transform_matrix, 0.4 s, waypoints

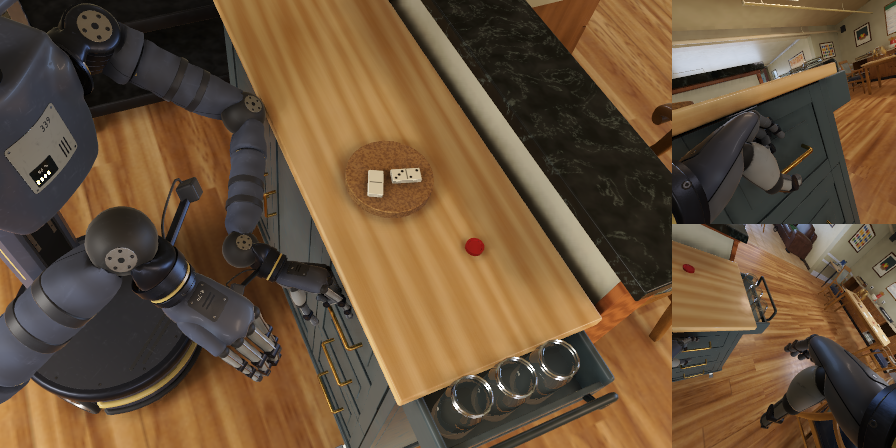R 595 -201 1144, 0 0 -100, 100 0 0, 96, tips 15 -12 123, 21 106 124, 4 106 125, -13 107 122, -28 104 102. L 667 16 798, 63 -21 -75, -77 -29 -57, 42, tips 15 -7 124, 15 -86 126, 7 -44 74, -10 -40 66, -21 -39 59. Camera 783 -435 1897, -15 51 -85, 92 38 7
right matrix: 0.000 1.000 0.004 0.595 1.000 0.000 0.004 -0.201 0.004 0.004 -1.000 1.144; gripper: 0.096; thumb: 0.015 -0.012 0.123; index: 0.021 0.106 0.124; middle: 0.004 0.106 0.125; ring: -0.013 0.107 0.122; little: -0.028 0.104 0.102
left matrix: 0.094 -0.771 0.630 0.667 -0.935 -0.285 -0.209 0.016 0.341 -0.570 -0.748 0.798; gripper: 0.042; thumb: 0.015 -0.007 0.124; index: 0.015 -0.086 0.126; middle: 0.007 -0.044 0.074; ring: -0.010 -0.040 0.066; little: -0.021 -0.039 0.059

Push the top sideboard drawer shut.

right matrix: -0.002 1.000 -0.001 0.595 1.000 0.002 0.000 -0.200 0.000 -0.001 -1.000 1.145
left matrix: 0.098 -0.776 0.622 0.667 -0.934 -0.287 -0.211 0.017 0.343 -0.561 -0.754 0.799
